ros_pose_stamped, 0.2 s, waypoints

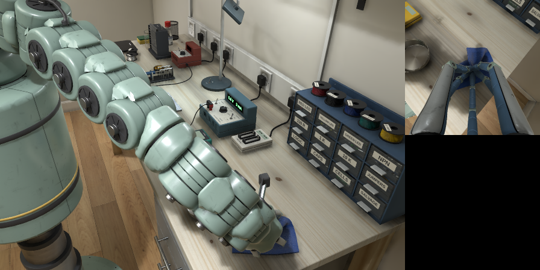R 106 -613 47, 62 -7 -78, -64 -62 -46, 1, tips 0 -6 193, 7 -2 194, 4 6 194, -4 6 193, -6 -2 194. Camera -424 -658 665, 77 29 -56, 35 -94 0
pose: {position: {x: 0.1063, y: -0.6132, z: 0.0474}, orientation: {x: -0.843, y: 0.422, z: -0.312, w: 0.117}}
gripper: {position: 0.0012}
thumb: {thumb_x: 0.0000, thumb_y: -0.0061, thumb_z: 0.1926}
index: {index_x: 0.0065, index_y: -0.0021, index_z: 0.1936}
middle: {middle_x: 0.0043, middle_y: 0.0059, middle_z: 0.1942}
ring: {ring_x: -0.0041, ring_y: 0.0057, ring_z: 0.1929}
little: {little_x: -0.0060, little_y: -0.0020, little_z: 0.1944}

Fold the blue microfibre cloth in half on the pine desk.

pose: {position: {x: 0.0997, y: -0.6158, z: 0.0352}, orientation: {x: -0.835, y: 0.418, z: -0.338, w: 0.114}}
gripper: {position: 0.0112}
thumb: {thumb_x: 0.0000, thumb_y: 0.0078, thumb_z: 0.1867}
index: {index_x: -0.0124, index_y: 0.0038, index_z: 0.1846}
middle: {middle_x: -0.0094, middle_y: -0.0127, middle_z: 0.1843}
ring: {ring_x: 0.0065, ring_y: -0.0098, ring_z: 0.1844}
little: {little_x: 0.0150, little_y: 0.0050, little_z: 0.1843}
